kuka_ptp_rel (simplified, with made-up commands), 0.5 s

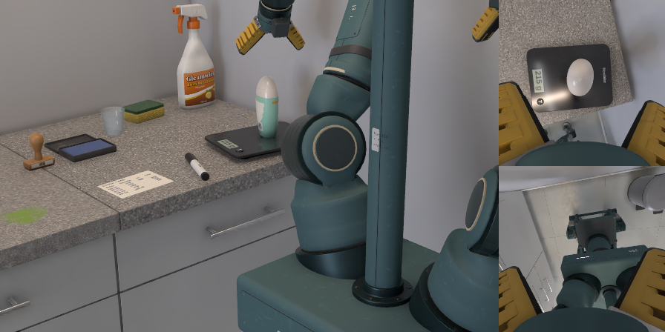R joints -41 19 7 96 -16 80 52, 388 65 312, 0 0 -100, 0 -100 0, 87. L joints -23 37 -107 100 45 49 -25, 343 639 225, 16 39 -91, 92 -39 0, 87. Torso joints 96. Camera -813 -719 623, 59 73 -35, 77 -63 -2

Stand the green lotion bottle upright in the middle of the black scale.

END
